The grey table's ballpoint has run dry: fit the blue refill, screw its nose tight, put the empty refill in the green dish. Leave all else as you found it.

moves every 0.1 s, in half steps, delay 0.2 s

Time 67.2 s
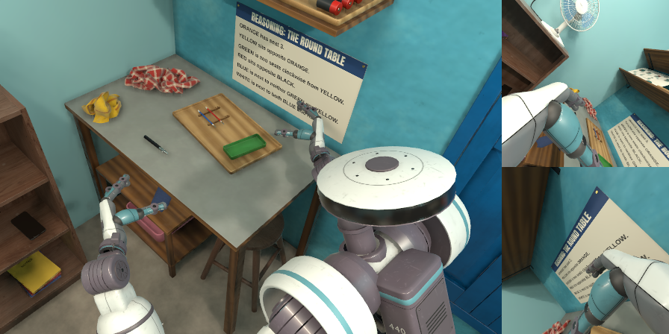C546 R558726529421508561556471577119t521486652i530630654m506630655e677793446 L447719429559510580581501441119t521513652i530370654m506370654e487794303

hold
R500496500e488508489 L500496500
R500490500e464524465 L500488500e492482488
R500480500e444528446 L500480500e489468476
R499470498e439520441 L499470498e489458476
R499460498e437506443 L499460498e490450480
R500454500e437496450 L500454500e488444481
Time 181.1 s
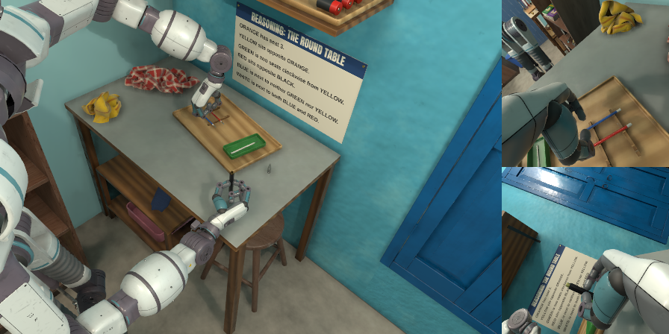C546 R509750473493475597600498506000t524543634i527568636m508556579e415747335 L484760571528594522574465557011t524466633i527423635m509446592e395646566

L498510507495498506500t500499499i500502499m500500499
L491528517487498514500t500499500i500499500m500499500e536512489
L489544520486500517500t500499500i500501500m500499500
L496550514491500513500t500497499i500502499m500500498
L498546507496500507500t500500501i500499500m500501500
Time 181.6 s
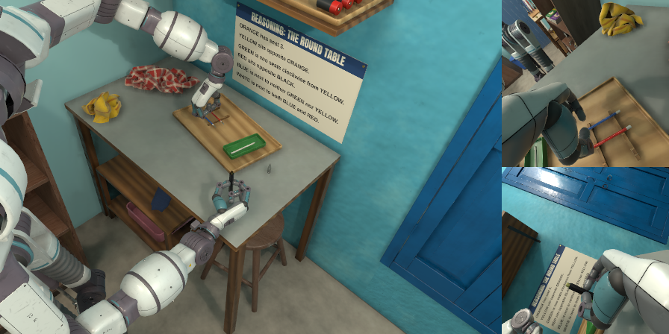C546 R509750473493475597600498506000t524543634i527568636m508556579e415747335 L483763573523596518575471559007t524462633i527424635m509446592e398647565

L499534504t500499500i500499500
L501518502m500500502
L500508500t500499500
hold
hold
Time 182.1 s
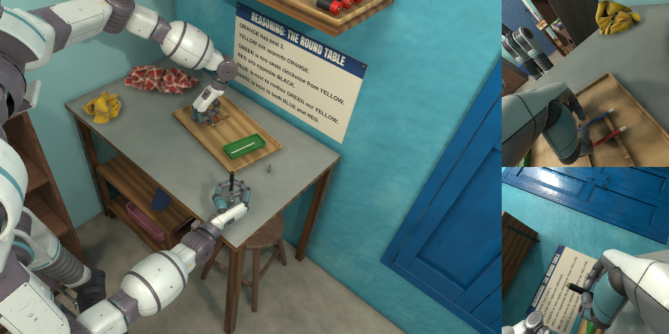C546 R509750474493475597600498506000t524543634i527568636m508556579e415747335 L482773575517598514577478561006t524461633i527424635m509446592e406653562

L500502500
hold
L500504500
L500504500
L500506500
L500506500
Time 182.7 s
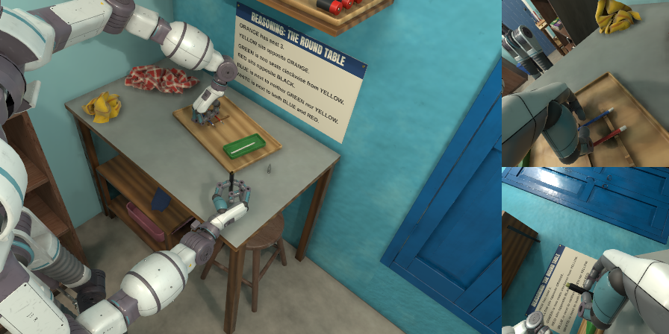C546 R509750474493475597600498506000t524543634i527568636m508556579e415747335 L482773575517598514577478560005t524460633i527424635m509446593e406653562

L500506500
L500504500
L500504500
L500504500
L500500500
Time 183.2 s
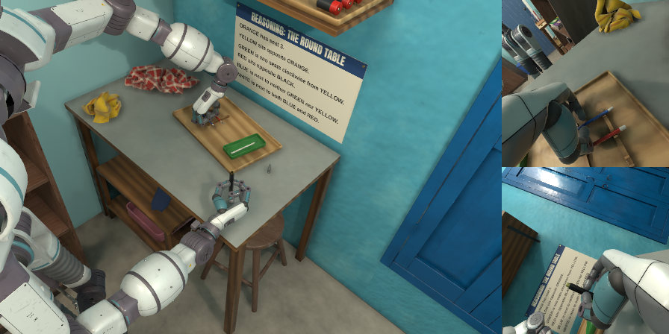C546 R509750474493475597600498506000t524543634i527568636m508556579e415747335 L482775575517598514577478560005t524460633i527424635m509446593e406654562

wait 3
Li500499501
hold
Li500500501
L501500502t500496500i500504500
L501498502t500495500i500505500
L502498501i500505500
Lt500497500i501505500
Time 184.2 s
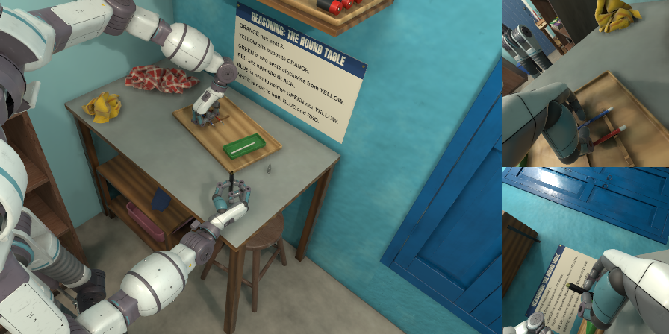C546 R509750473493475597600498506000t524543634i527568636m508556579e415747335 L482775575517598514577478560004t524460633i527424636m509446593e406654562

Lt500497500i501505500
Lt500497500i501505500
Lt500497500i500504500
Lt500501500i500501500
Lt500499499i500502498m500500499
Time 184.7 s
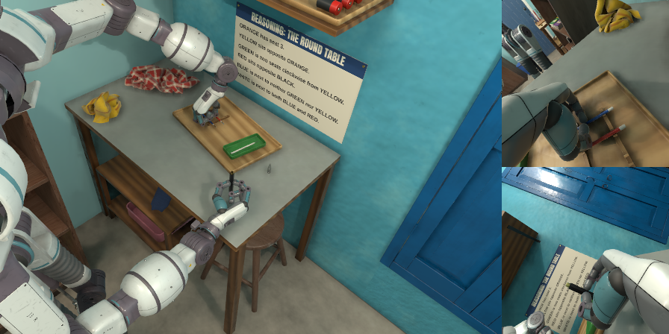C546 R509750473493475597600498506000t524543634i527568636m508556579e415747335 L482775575517598514577478560000t524454633i528432636m509446593e406654562

Lt501497498i501503497m500500496
hold
Lm500500496
L500498500i500503499m500500496
L500488500m500500496
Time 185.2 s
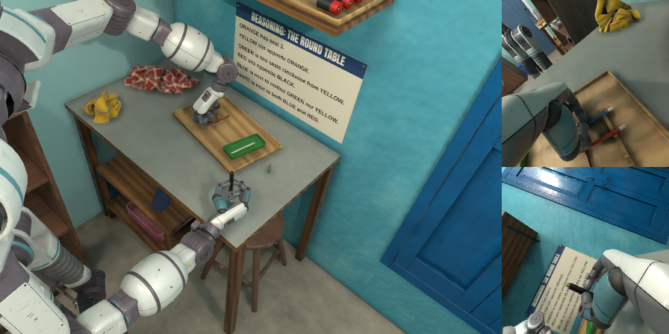C546 R509750474493475597600498506000t524543634i527568636m508556579e415747335 L482775575517598514577478560000t524453633i528433635m509445590e406654562

L501474502
L499450498498498501500t500497499i501504499
L500428494498494499500t500496498i501504498m500500499
L506418477494480495500t500495498i501505498m500500498
L510424457488464493500
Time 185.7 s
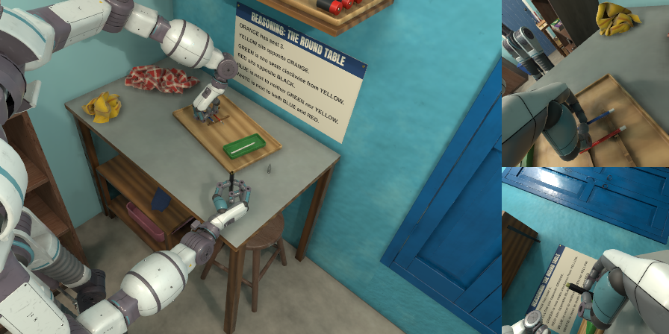C546 R509750474493475597600498506000t524543634i527568636m508556579e415747335 L482769575517598514576478561000t525453633i528434635m509445585e404652563

L514434442485452490500t501494498i501506497m500500498e454472514
L517440437483448486500t501493497m500500498e446472514
L516444433485446484500e437474514
L514446433484446482500t501492497i501508496m500499497
L514444433487444479500
